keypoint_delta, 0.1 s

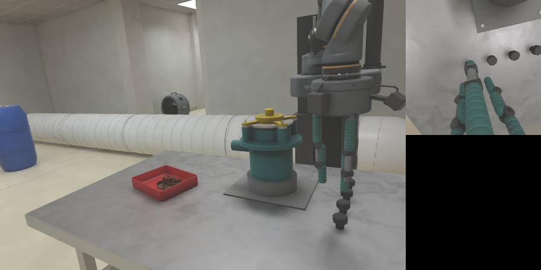R 252 236 504, 1 100 2, 3 -2 100, 42. Camera 1104, -2 23 97, 100 9 0

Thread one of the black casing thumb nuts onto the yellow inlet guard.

R502537494500499497500501497
